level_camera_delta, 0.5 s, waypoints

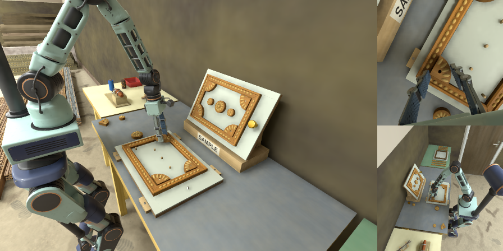R -107 518 821, 17 98 -4, -18 -1 -98, 55. Base. Camera 558, 2 49 87, 100 -4 0

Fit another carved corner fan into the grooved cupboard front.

R500493500500501500508 B500500500
